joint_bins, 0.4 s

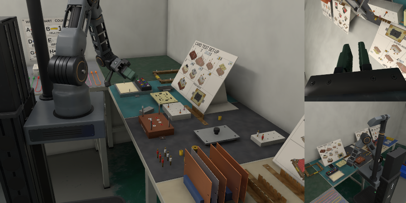R joints -66 27 130 -61 82 -65, 318 175 173, 63 -71 -32, 39 65 -66, 16. Torso joints 523. Base. Camera 205 -999 557, 16 90 -40, 98 -17 -1

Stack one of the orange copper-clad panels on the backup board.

159 122 128 142 123 153 44 128 128 128 128
